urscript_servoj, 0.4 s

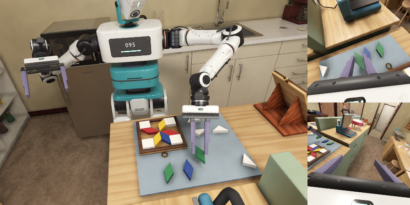R joints -7 56 45 141 -101 75 5, 433 -322 270, 84 31 -44, 40 -91 11, 128. L joints 107 49 -118 98 -112 46 53, 636 250 88, 61 -9 -79, -15 -99 0, 34. Torso joints 355. Base. Camera 1144 90 669, -82 1 -57, 5 100 -6
servoj([-0.1252, 0.9855, 0.7940, 2.4670, -1.7678, 1.3163, 0.0796]) # right
rq_move(0) # right
servoj([1.8671, 0.8518, -2.0678, 1.7103, -1.9551, 0.7957, 0.9303]) # left
rq_move(188) # left
set_torso([0.355])
set_base([0.000, 0.000, 0.0000])

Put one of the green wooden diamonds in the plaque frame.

servoj([-0.1245, 0.9868, 0.7945, 2.4668, -1.7668, 1.3170, 0.0804]) # right
servoj([1.9214, 0.8667, -2.0374, 2.0261, -2.0980, 0.9882, 1.2380]) # left
rq_move(200) # left
set_base([0.000, 0.000, -0.0001])
